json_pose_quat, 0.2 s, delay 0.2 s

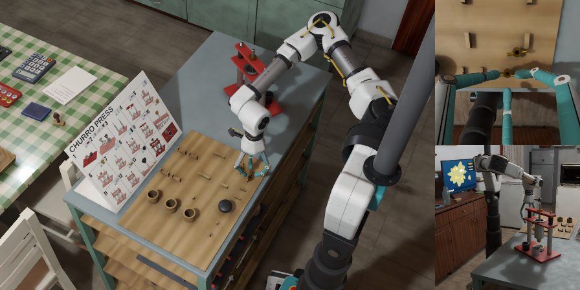R 375 -148 56, 0 0 -100, -49 -87 0, 29, tips 0 -21 199, 18 11 199, -18 11 199. Base. Camera -22 767 1461, 31 -54 -78, -87 -50 0
{"arm": {"position": [0.375, -0.148, 0.056], "rotation": [0.002, -0.967, 0.255, 0.001], "gripper": 0.029, "thumb": [0.000, -0.021, 0.199], "index": [0.018, 0.011, 0.199], "middle": [-0.018, 0.011, 0.199]}, "base": [0.000, 0.000, 0.000]}

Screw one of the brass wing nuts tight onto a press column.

{"arm": {"position": [0.375, -0.148, 0.025], "rotation": [0.000, -0.965, 0.262, 0.000], "gripper": 0.030, "thumb": [0.000, -0.021, 0.200], "index": [0.018, 0.010, 0.199], "middle": [-0.019, 0.011, 0.200]}}
